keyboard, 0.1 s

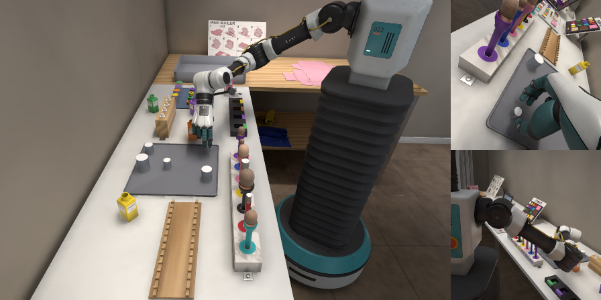R -48 566 872, 1 100 0, 0 0 -100, 32, tips 15 23 124, 24 70 126, 6 70 126, -10 40 66, -22 39 60. Base. Camera 620, 2 57 82, 100 -3 0

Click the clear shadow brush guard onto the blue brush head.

> f8 x10 thumb 0 5 0 index -1 -2 0 middle 0 -2 0 ring 0 0 -2 little 0 0 -1
